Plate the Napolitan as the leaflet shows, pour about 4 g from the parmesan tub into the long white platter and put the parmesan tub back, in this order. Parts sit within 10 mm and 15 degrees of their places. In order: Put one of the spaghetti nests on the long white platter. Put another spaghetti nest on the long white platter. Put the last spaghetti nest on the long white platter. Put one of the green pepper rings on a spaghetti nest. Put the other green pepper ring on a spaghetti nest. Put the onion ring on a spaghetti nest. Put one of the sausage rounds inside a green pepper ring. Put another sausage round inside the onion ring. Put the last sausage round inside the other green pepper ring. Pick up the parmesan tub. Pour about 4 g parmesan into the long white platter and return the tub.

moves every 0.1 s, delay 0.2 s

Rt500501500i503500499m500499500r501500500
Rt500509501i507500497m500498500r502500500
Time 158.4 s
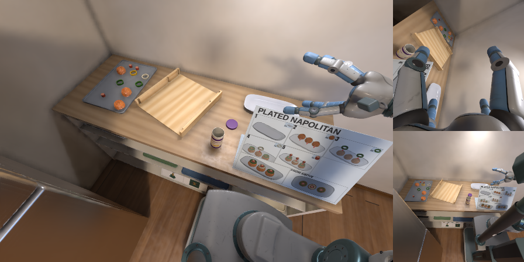C558 R579576336438532571562465570160t500407658i593500658m500593658r407500658e594546235 E520558

Rt500526506m500481506r520500506
Rt500527505m500480506r520500506
Rt500525502m500482505r520500505
Rt500517498m500489501r520500503
Rt500514497m500493500r520500502
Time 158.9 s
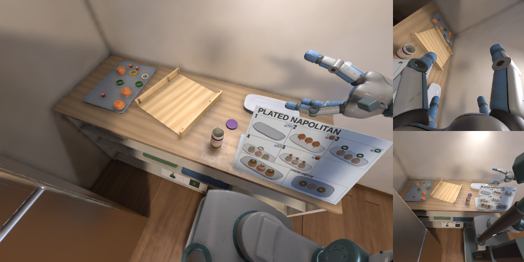C558 R579576336438532571562465570126t500432663i599500655m500577663r423500663e594546235 E520558

Rt500513496m500494500r520500501
Rt500510497m500493500r520500500
Rm500493500r520500499
Rt500502499m500494499r520500497
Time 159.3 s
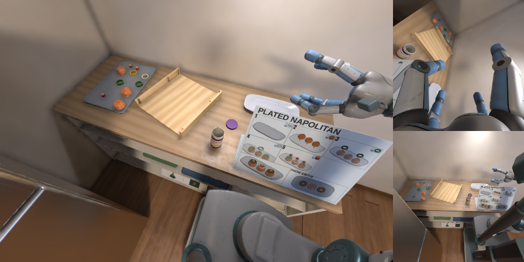C558 R579576336438532571562465570098t500451659i600500655m500568663r446500665e594546235 E520558

Rm500495499r520500496
Rm500495499r519500495
Rm500494499r519500494
Rm500494499r518500493 B498500497
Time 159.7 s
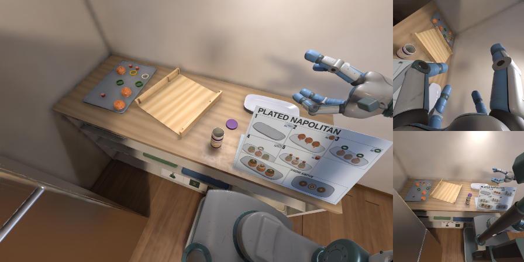C558 R579576336438532571562465570086t500455658i600500655m500560662r469500662e594546235 E520558

Rm500494498r518500492 B494500489
Rm500495498r517500491 B489500478
Rm500495498r517500490 B484501467
Rm500494498r516500489 B478501457
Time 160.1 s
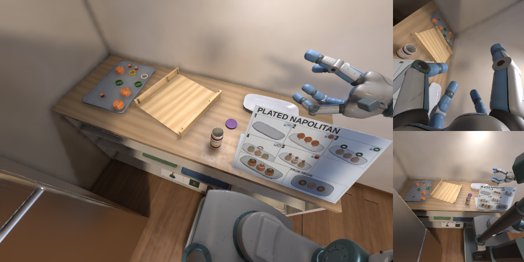C558 R579576336438533571562465570080t500455657i600500655m500553661r491500654e594546234 E520558

R501500499m500494497r515500488 B473501449
Rr514500487 B470502442
Rr513500487 B467502435
Rm500499500r510500488 B463502431
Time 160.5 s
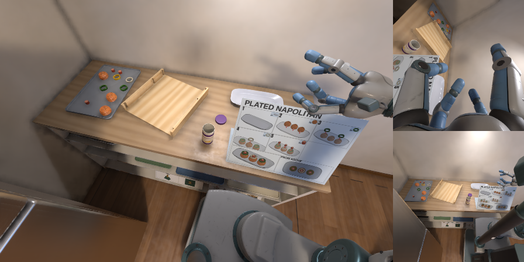C558 R579576336438532571562465570073t500455657i600500655m500547658r509500641e593546232 E520558

Rr507500490 B461503428
R500499499r504500492 B460503424
Rr503500493 B460503424
Rr502500493 B461503425
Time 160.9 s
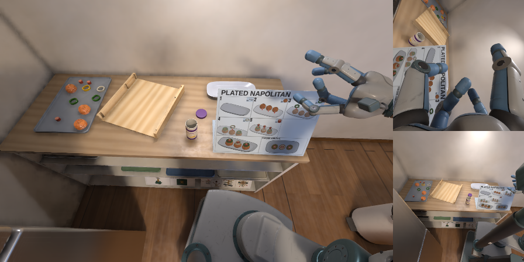C558 R579576336438532571562465570071t500455657i600500655m500545658r521500628e593546232 E520558

Rr502500493 B462503427
Rr501500494 B463503432
Rr501500493 B466502438
Rr501500494 B470502444
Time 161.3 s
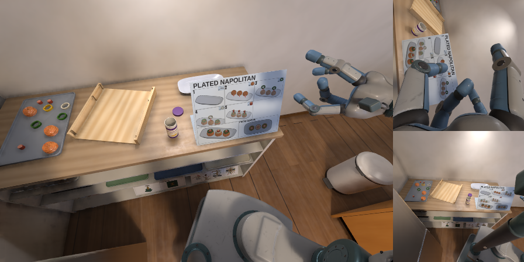C558 R579576335438532571562465570071t500455657i600500655m500545658r524500620e593546232 E520558

Rr501500494 B474502451
R499500501r500500494 B479501460
Rr500500494 B484501471
Rr500500494 B489501479
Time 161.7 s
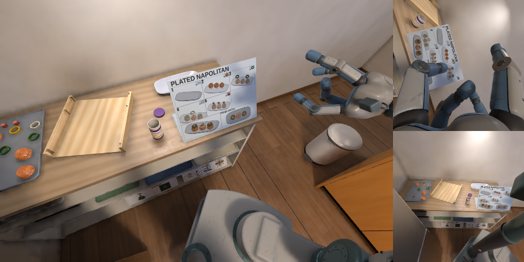C558 R579576336438532571562465570071t500455657i600500655m500545658r525500613e594546234 E520558

Rr500500494 B494501488
R499500501r500500494 B494501495
Rr499500494 B483501495
Rr499500494 B468501492
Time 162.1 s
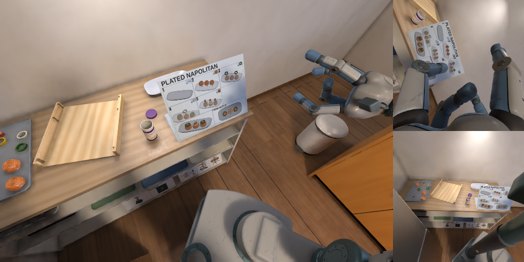C558 R579576336438532571562465570071t500455657i600500655m500545658r524500605e594546235 E520558

B456501492
B450501492
R500501500 B450500492
B455500492
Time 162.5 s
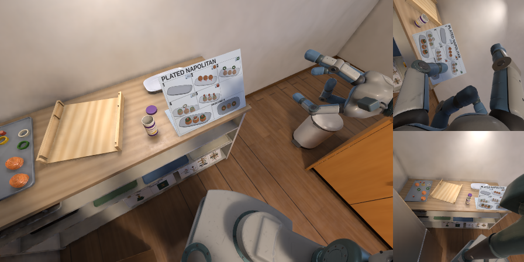C558 R579576336438533571562465570071t500455657i600500655m500545658r524500599e593546232 E520558

B466500493
B481500496
B494500502
B500500506
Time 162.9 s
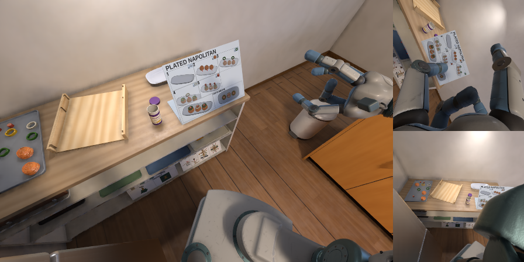C557 R579576336438532572562465570071t500455657i600500655m500545658r524500599e594546236 E520558

B500500512
B498500520
B498500528
B498500536
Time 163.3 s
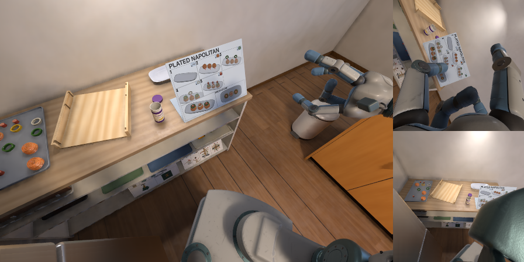C558 R579576336438532571562465570071t500455657i600500655m500545658r524500599e594546236 E520558

R499500501 B497500543
B496500549
B496500555
B496500560
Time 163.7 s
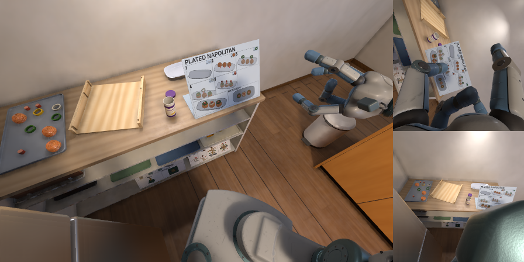C558 R579576336438532571562465570071t500455657i600500655m500545658r524500599e593546236 E520558

B495500565
B494500569
B494500574
B494500577
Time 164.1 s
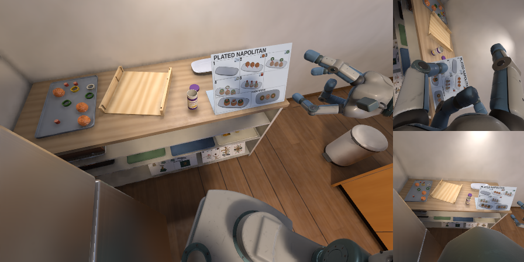C558 R579576336438532571562465570071t500455657i600500655m500545658r524500599e593546236 E520558

B494500580
R499500500 B494500582
B494500583
B494499583
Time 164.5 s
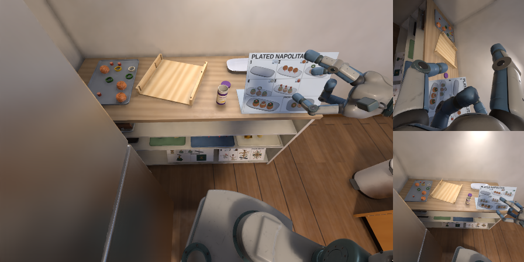C558 R579576336438532571562465570071t500455657i600500655m500545658r524500599e593546237 E520558

B494500582
B493500581
B493500580
B494500578
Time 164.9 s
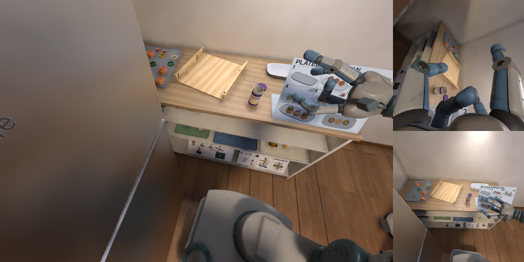C558 R578576336438533571562465570071t500455657i600500655m500545658r524500599e593546236 E520558

B495500574
B495500570
B495500566
B495500561
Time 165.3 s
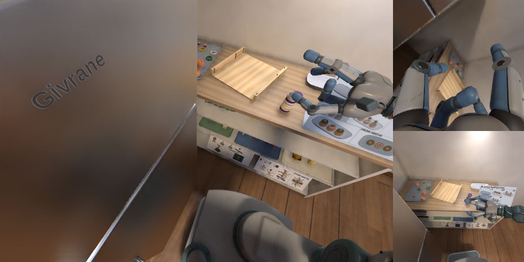C558 R578576336438533571562465570071t500455657i600500655m500545658r524500599e593546236 E520558

B495500555
B496500549
R501499500 B496500543
R501500500 B497500536
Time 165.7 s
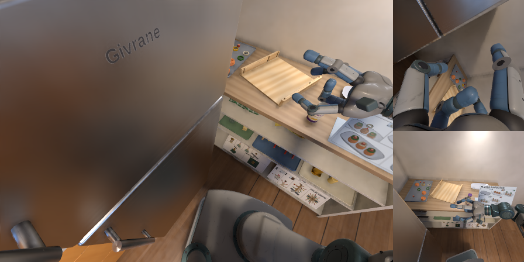C558 R578576336438533571562465570071t500455657i600500655m500545658r524500599e593546236 E520558

B498500528
B498500521
R501500500 B498500513
B499500506
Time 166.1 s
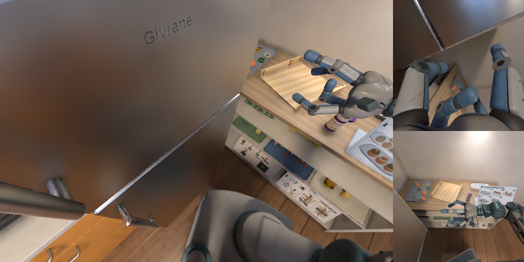C558 R579576336438533571562465570071t500455657i600500655m500545658r524500599e594546235 E520558

hold
hold
hold
B500500500 E496500
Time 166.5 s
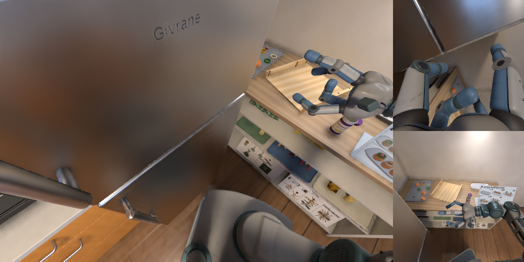C558 R579576336438532571562465570071t500455657i600500655m500545658r524500599e594546235 E520558

E477500
E449500
E429500
E428500
E449500
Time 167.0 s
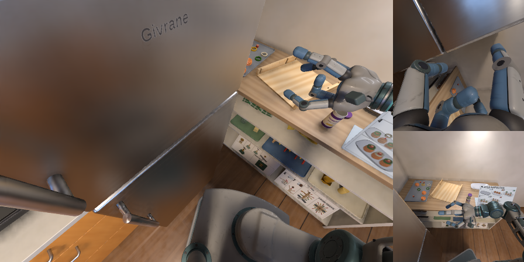C558 R565576345429532563553465577071t500455657i600500655m500545658r524500599e593546247 E513558

hold
hold
hold
hold
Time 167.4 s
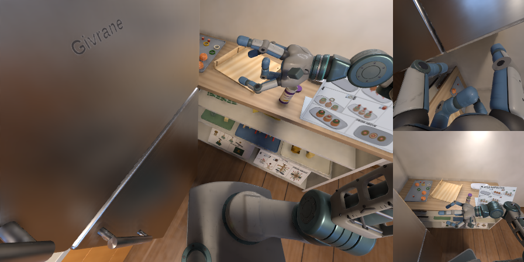C558 R539576356417532546535465587071t500455657i600500655m500545658r524500599e587546267 E500558

hold
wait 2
B506500494
B518500483
B531499468
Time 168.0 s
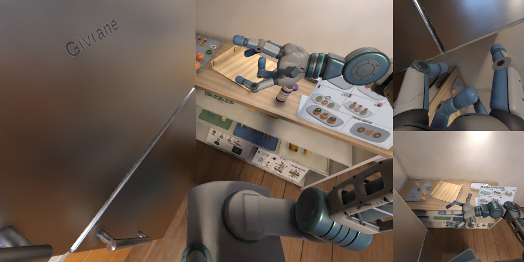C557 R538576356417532546534465587071t500455657i600500655m500545658r524500599e587546268 E500558

R501501503 B543498456
B551497448
B557497444
B560497443
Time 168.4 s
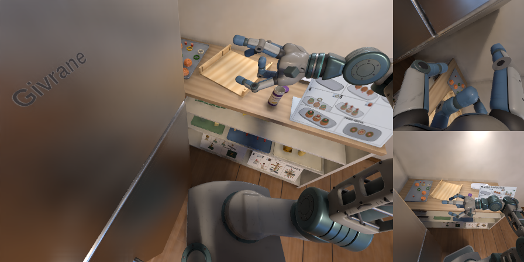C558 R538576356417533546534465587071t500455657i600500655m500545658r524500599e587546267 E500558

R501500500 B559497444
B554497447
B547497454
B537498466
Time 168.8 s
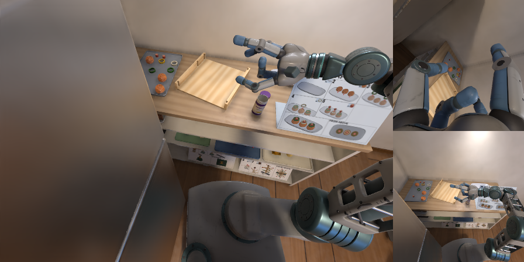C558 R539576356417533546534465587071t500455657i600500655m500545658r524500599e587546267 E500558

R499500499 B525499479
B511499492
R499499498
R499499498
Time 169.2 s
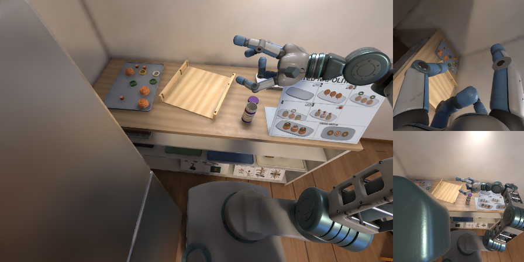C558 R538576356417533546534465587071t500455657i600500655m500545658r524500599e587546267 E500558

hold
hold
hold
hold
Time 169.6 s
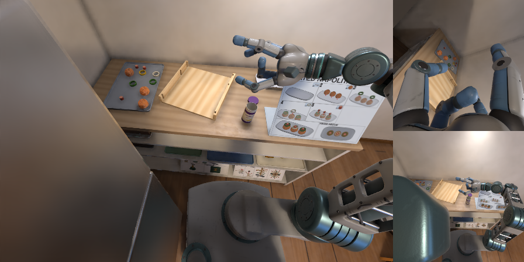C558 R538576356417532546534465587071t500455657i600500655m500545658r524500599e587546267 E500558

hold
B502500499
B512500496
B527500491
B540500488
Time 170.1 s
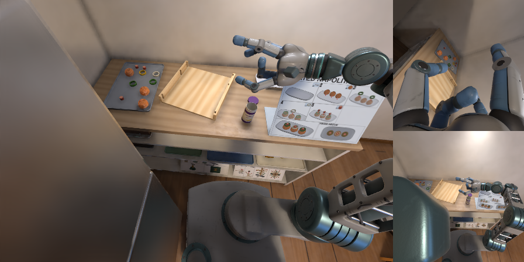C557 R538576356417532546534465587071t500455657i600500655m500545658r524500599e587546269 E500558

B549500486
B554499484
B554499483
B548500485
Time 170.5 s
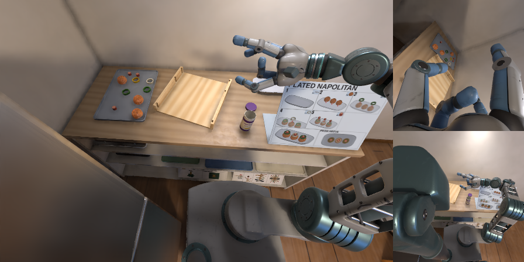C558 R538576356417532546534465587071t500455657i600500655m500545658r524500599e587546270 E500558

B538500488
B524500491
hold
hold
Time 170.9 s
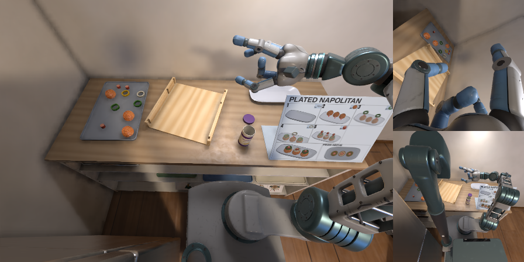C558 R538576356417533546534465587071t500455657i600500655m500545658r524500599e587546267 E500558

hold
hold
hold
hold
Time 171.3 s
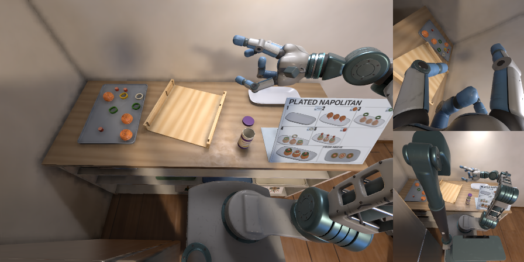C558 R538576356417533546534465587071t500455657i600500655m500545658r524500599e587546267 E500558

R485504502498502499500 B500500500
R468509505495503497500
R455512506494504496500
R451514507493505496500
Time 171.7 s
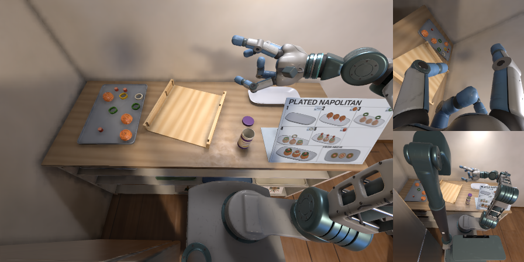C558 R534578357418534546535466587071t500455657i600500655m500545658r524500599e584546266 E500558

R450515507493506495500
R449515508493506495500
R448515507493506495500
R449515507492506495500
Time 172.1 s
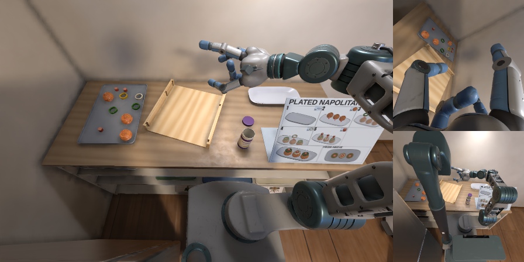C558 R513584360424544548539473588071t500455657i600500655m500545658r524500599e583545266 E500558

R449516507493506496500
R449517507493506496500
R449518507493506495500
R449520507494506495500e467503535
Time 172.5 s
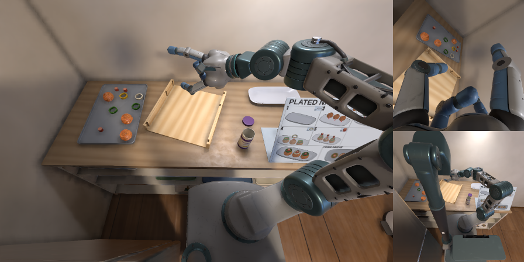C558 R491591364431554548545481587071t500455657i600500655m500545658r524500599e579545279 E500558

R450522507494506496500
R452524507494506496500
R452526508494505497500
R453528507494505497500
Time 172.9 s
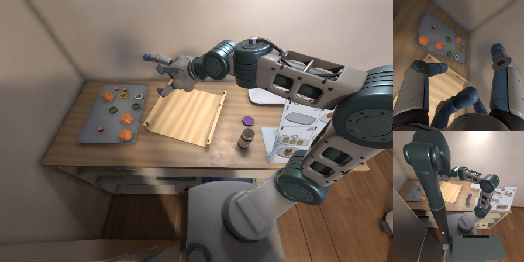C558 R470600367439564547551487585071t500455657i600500655m500545658r524500599e563547295 E500558

R455529506495505497500
R456532507495504496500
R457534507495504497500
R458535507495504497500
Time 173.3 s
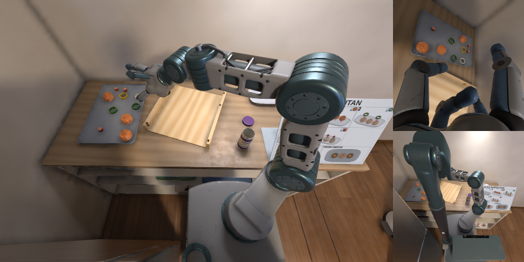C558 R450613370446571544556491582071t500455657i600500655m500545658r524500599e543552306 E500558

R459535506495504497500
R460537506495504497500e454526517
R462538506496504498500
R464539506496504498500
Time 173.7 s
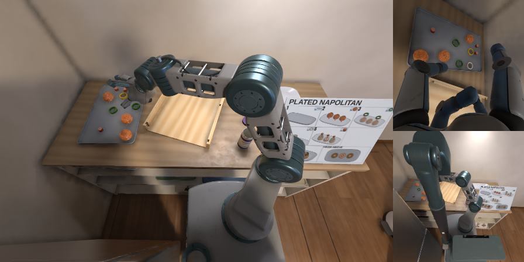C558 R432628373452578541561495579071t500455657i600500655m500545658r524500599e523561315 E500558

R464539506495504498500
R466538505495504497500
R474532504496503498500
R483525503497502499500
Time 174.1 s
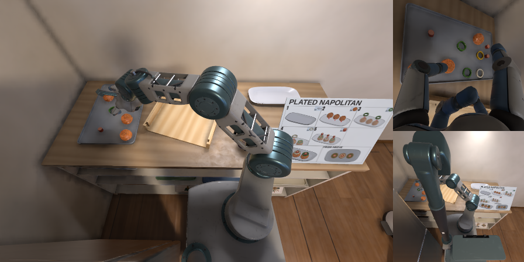C558 R417645375458583537565499576071t500455657i600500655m500545658r524500599e504573321 E500558

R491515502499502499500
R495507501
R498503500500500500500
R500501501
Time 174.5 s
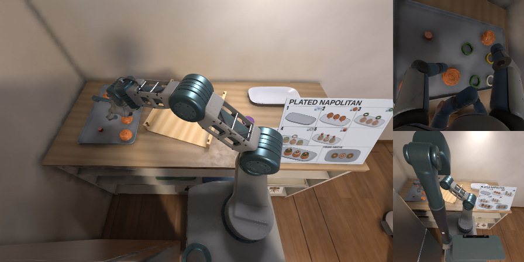C558 R410654376462585536568499574071t500455657i600500655m500545658r524500599e497578323 E500558

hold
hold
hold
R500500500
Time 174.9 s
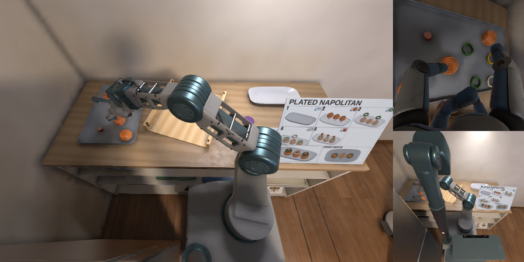C558 R410655376462585536567500574071t500455657i600500655m500545658r524500599e497578324 E500558

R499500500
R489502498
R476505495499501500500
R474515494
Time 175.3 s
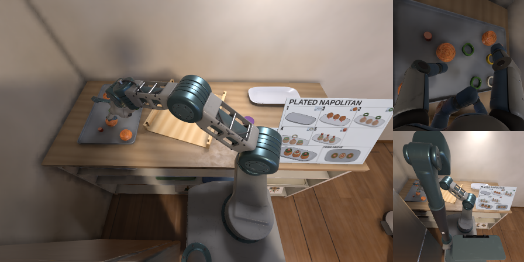C558 R409655376462585536568500574071t500455657i600500655m500545658r524500599e495579324 E500558

R483524496
R493524499
R497519499
R500513500
